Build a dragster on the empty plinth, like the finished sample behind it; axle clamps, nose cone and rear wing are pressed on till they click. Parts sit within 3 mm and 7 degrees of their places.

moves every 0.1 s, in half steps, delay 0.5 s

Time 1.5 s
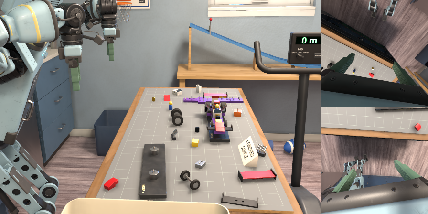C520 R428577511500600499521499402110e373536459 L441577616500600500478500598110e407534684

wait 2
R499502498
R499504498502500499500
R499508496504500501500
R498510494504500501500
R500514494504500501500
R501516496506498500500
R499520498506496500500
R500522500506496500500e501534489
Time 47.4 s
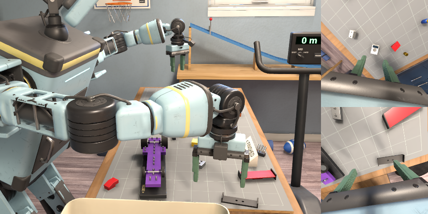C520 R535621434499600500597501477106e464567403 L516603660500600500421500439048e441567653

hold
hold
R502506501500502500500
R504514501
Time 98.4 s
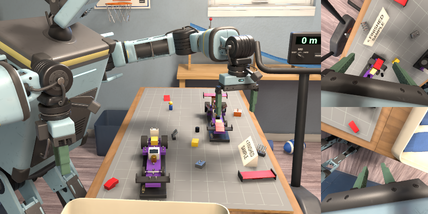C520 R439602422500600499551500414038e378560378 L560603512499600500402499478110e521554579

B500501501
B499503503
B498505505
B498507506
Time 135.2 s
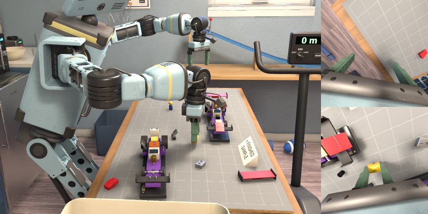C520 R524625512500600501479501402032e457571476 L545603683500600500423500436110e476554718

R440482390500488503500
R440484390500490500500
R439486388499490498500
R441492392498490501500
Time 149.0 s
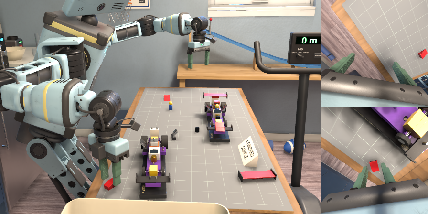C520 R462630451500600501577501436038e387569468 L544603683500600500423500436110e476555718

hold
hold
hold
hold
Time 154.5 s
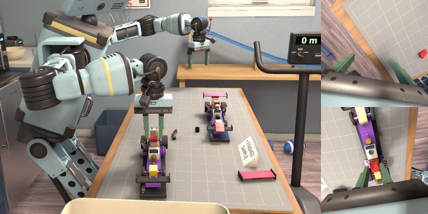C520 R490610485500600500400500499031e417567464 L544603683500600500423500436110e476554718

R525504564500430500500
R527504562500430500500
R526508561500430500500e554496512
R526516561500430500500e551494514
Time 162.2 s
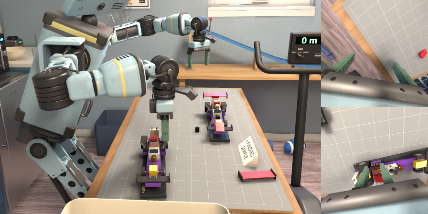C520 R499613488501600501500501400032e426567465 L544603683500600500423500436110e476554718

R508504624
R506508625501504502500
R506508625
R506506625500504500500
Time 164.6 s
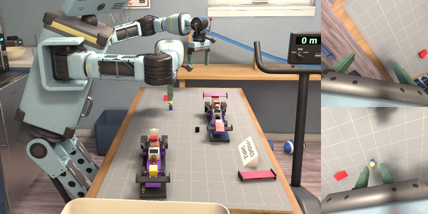C520 R506619600500600499489499401032e494568525 L544603683500600500423500436110e476554718

R500532500e500508500
R500524500e500504500
R500512500
R500506500
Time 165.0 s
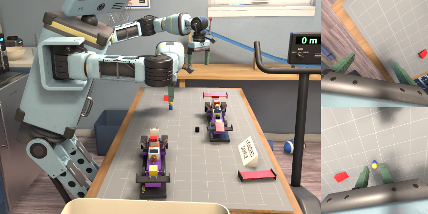C520 R507622601500600500490500401032e494570525 L544603683500600500423500436110e476554718

hold
hold
R500500500500500500468
hold
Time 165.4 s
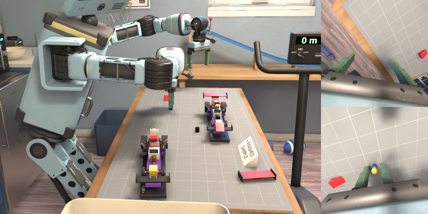C520 R507628601500600500490500401032e494573525 L544603683500600500423500436110e476555718

hold
hold
hold
hold
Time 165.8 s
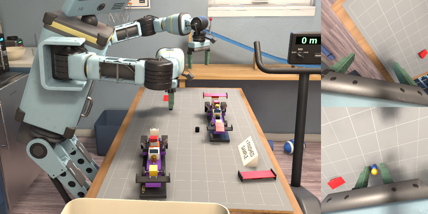C520 R507629601500600500490500401032e494573525 L544603683500600500423500436110e476555718

R498482497500498500500
R498464491500496500500
R498458471500488500500
R495462446500480500500
R490460420500470500500
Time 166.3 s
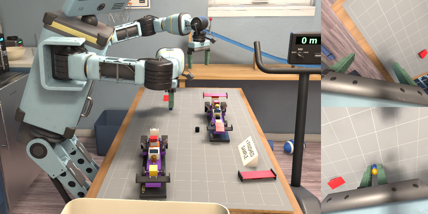C520 R507629601500600500490500401015e494573525 L544603683500600500423500436110e476555718

R487460400500462500500
R488468387500458500500e447482402
R486478381498456501500e436488398
R484482379498454501500e427494402
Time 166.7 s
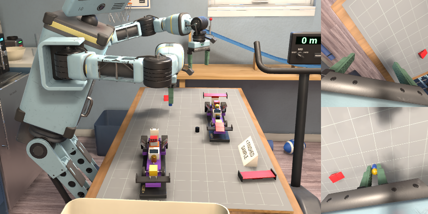C520 R506622597500600501496501400015e494570523 L544603683500600500423500436110e476555718

R484484379498454501500e420496410
R487482380499454498500
R486484381500454500500
R486484381498452501500
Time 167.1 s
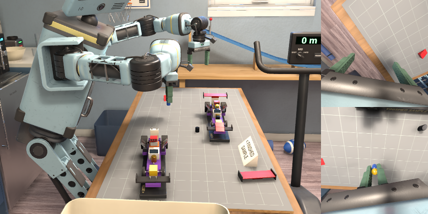C520 R503614572500600501528501404015e481566498 L545603683500600500423500436110e476554718

R486484378498452501500
R486482378499454498500
R484482379499454498500
R484484379498452501500
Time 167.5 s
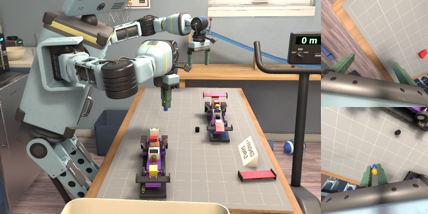C520 R500611549500600501556501417015e467566483 L544603683500600500423500436110e476554718

R484486379498452501500
R484488379498454501500
R486490381499454498500
R486494388499456498500
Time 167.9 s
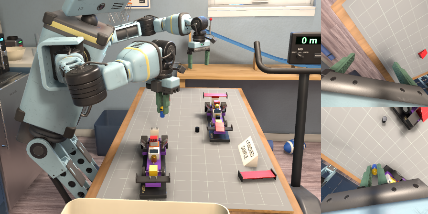C520 R496607523500600501580501441015e446566470 L545603683500600500423500436110e476554718

R486502398498460501500
R490514423498468501500
R494526452499480498500e479506498
R498538477499490498500e486508498
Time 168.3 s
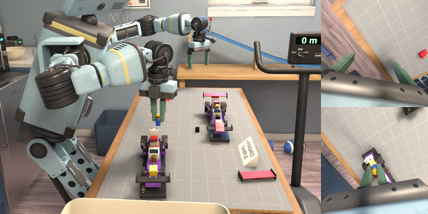C520 R493604497499600501596501471015e428566465 L544603683500600500423500436110e476554718

R500540490500496500500e492504499
R500526497500498500500e496500498
Re500502500
hold
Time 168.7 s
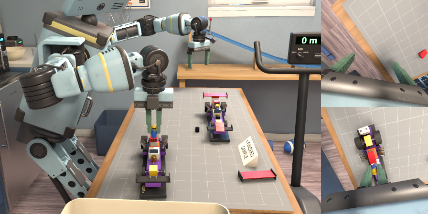C520 R490606478499600501600501497015e418566464 L544603683500600500423500436110e476554718

hold
hold
hold
R502502499
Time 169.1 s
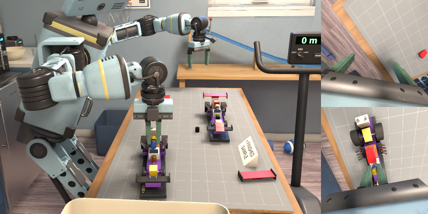C520 R490613476499600501600501500015e416567464 L544603683500600500423500436110e476554718

R502506499500502500500
R500508500
R500510500
R500514500
R500518500
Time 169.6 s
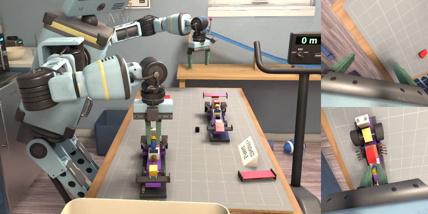C520 R490612476499600501600501500015e416567464 L544603683500600500423500436110e476555718

R500516500
R500508500
R500502500
hold
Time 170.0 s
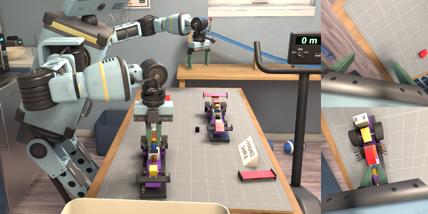C520 R490614476499600501600501499015e416567464 L544603683500600500423500436110e476555718

hold
R500500500500500500510
hold
hold
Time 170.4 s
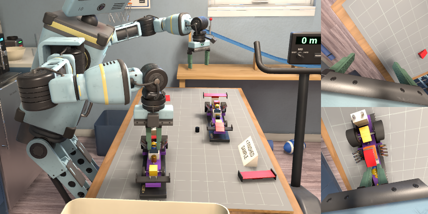C520 R490617476499600501600501499015e416567464 L544603683500600500423500436110e476555718

hold
R500488500
R501468502
R505458506500498500500
R508460514500496500500
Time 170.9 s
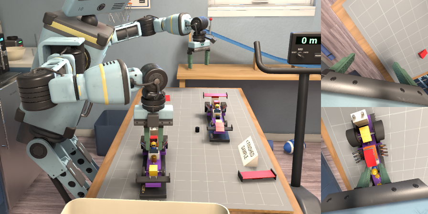C520 R490617476499600501600501499025e415567464 L544603683500600500423500436110e476555718

R518472531500490500507
R534486555500482500500
R548500577500476500500
R554510592500472500500
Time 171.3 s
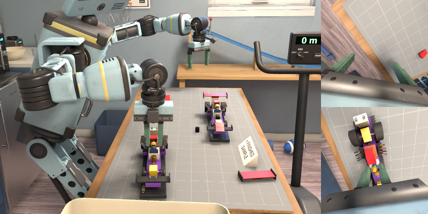C520 R490613476499600501600501500025e416567464 L544603683500600500423500436110e476555718

R559520598500470500500
R559526598500470500500e588502524
R559530598502468499500e587498530
R560530600502468499500
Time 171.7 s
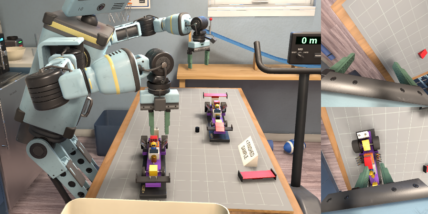C520 R496608485499600501600501510032e422567464 L544603683500600500423500436110e476555718

R557530600500470500500
R557528600502470499500
R556528595502470499500
R553526588500472500500
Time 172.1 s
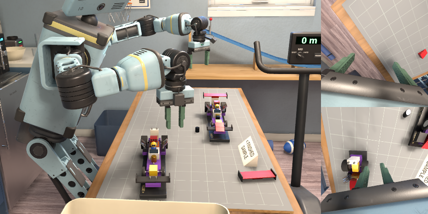C520 R508612505499600500595501531032e440568468 L545603683500600500423500436110e476554718

R541526572499478498500e556506548
R526526548500486497500
R515518524502492499500
R506510508
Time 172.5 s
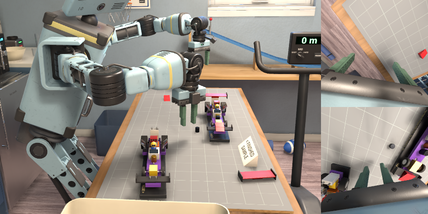C520 R521618527499600500585501553032e460569477 L545603683500600500423500436110e476554718

hold
R499500498
hold
hold
